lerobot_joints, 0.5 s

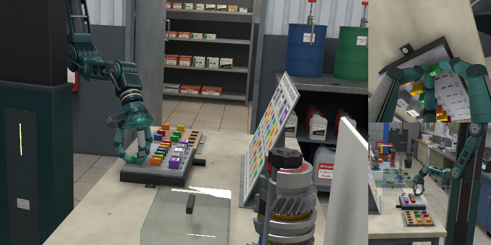R joints 122 13 81 -8 -51 -160, -168 -390 63, 2 -12 -99, 74 67 -6, 16, tips 0 -10 151, 23 13 150, -11 6 151. Torso joints 812. Base. Camera -1278 -896 480, 92 31 -25, 33 -94 5
{"j1.pos": 122.4, "j2.pos": 13.1, "j3.pos": 81.5, "j4.pos": -8.2, "j5.pos": -51.4, "j6.pos": -160.0, "grip.pos": 11, "thumb_x.pos": 0.0, "thumb_y.pos": -9.6, "thumb_z.pos": 151.4, "index_x.pos": 23.3, "index_y.pos": 13.4, "index_z.pos": 150.1, "middle_x.pos": -10.7, "middle_y.pos": 6.2, "middle_z.pos": 151.1, "t1.pos": 811.7, "forward.pos": 0.0, "left.pos": 0.0, "turn_left.pos": 0.0}

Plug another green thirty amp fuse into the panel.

{"j1.pos": 121.6, "j2.pos": 13.9, "j3.pos": 81.3, "j4.pos": -9.8, "j5.pos": -53.6, "j6.pos": -159.6, "grip.pos": 1, "thumb_x.pos": 0.0, "thumb_y.pos": 8.4, "thumb_z.pos": 141.4, "index_x.pos": 5.9, "index_y.pos": 3.5, "index_z.pos": 143.0, "middle_x.pos": 11.3, "middle_y.pos": -8.8, "middle_z.pos": 135.3, "t1.pos": 811.5, "forward.pos": 0.0, "left.pos": 0.0, "turn_left.pos": 0.0}
